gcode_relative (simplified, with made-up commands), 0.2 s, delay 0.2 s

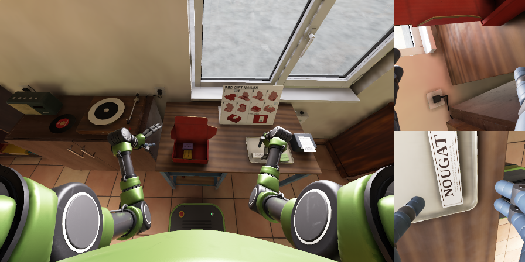R 483 -422 83, -24 1 -97, -97 2 24, 81, tips 0 -49 145, 12 48 147, -12 49 146. L 536 247 194, 62 -58 -53, -39 36 -85, 126, tips 0 75 145, 12 -74 147, -12 -74 147. Base. Head 0 58. Camera 102 0 946, 53 0 -85, 0 -100 0

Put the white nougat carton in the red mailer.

T1 G91 G1 X0.5 Y-0.6 Z-14.4 A0.0 B0.0 C0.0 S65.8
T1 M100 (thumb) 0.0 3.0 0.0
T1 M100 (index) 0.0 -5.2 0.0
T1 M100 (middle) 0.0 -5.7 0.0
